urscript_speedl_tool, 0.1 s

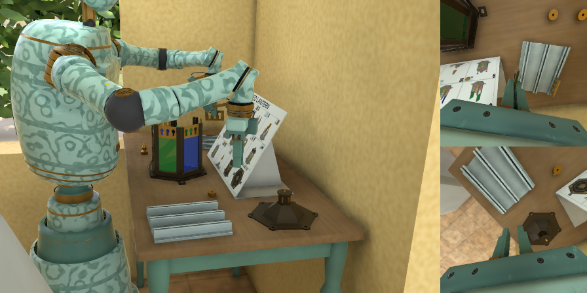R 54 374 1094, 0 100 0, 21 0 98, 17. L -13 395 1735, 5 100 -1, 14 0 99, 3. Base. Camera 1336, 1 29 96, 100 -2 0

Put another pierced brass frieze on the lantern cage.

speedl(in_tool([0.000, 0.000, 0.000, 0.00, 0.00, 0.00]), a=5) # right
rq_move(216) # right
speedl(in_tool([0.090, -0.218, -0.143, 0.02, -0.06, 0.20]), a=5) # left
rq_move(255) # left
set_base([0.000, 0.000, 0.00])
